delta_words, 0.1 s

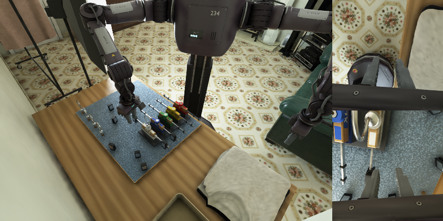R -170 668 575, 1 100 0, -52 1 -85, 28. L 521 616 420, 0 100 0, -72 0 -70, 28. Base. Camera 1542, 0 73 69, 100 0 0

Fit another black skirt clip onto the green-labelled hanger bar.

R left 37 down 9 near 34 ccw 4 L right 0 B500500500
